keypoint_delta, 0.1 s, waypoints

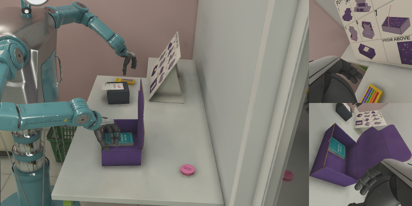R -121 769 1106, 27 96 -4, 44 -9 89, 29, tips 15 25 125, 21 68 126, 5 69 125. L -100 824 1913, 0 100 6, -49 6 -87, 78, tips 15 -1 124, 21 -93 126, 4 -93 125. Base. Camera 933, 2 47 88, 100 -5 0

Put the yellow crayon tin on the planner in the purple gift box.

R499500500503499503499500495t500500500i500499499m500500500 L480534555530496481466506494t500500500i500500500m500500500 B500500500
